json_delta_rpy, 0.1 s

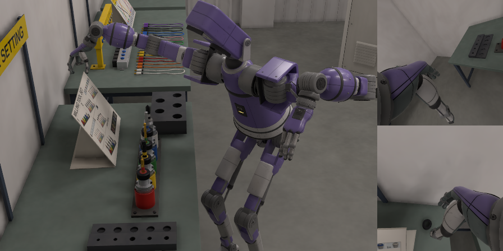R 324 -769 237, 21 23 -95, 41 -90 -12, 65, tips 15 7 124, 23 86 125, 6 86 125, -10 40 66. L 334 429 322, 0 0 -100, -99 -17 0, 96, tips 15 12 123, 21 -106 124, 4 -106 125, -13 -107 122. Base. Camera 1569 1148 1217, -62 -60 -50, -69 73 -1

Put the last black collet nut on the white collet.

{"right": {"position": {"x": -1.0, "y": -5.0, "z": -23.0}, "rotation": {"roll": -0.5, "pitch": -1.6, "yaw": -1.7}}}
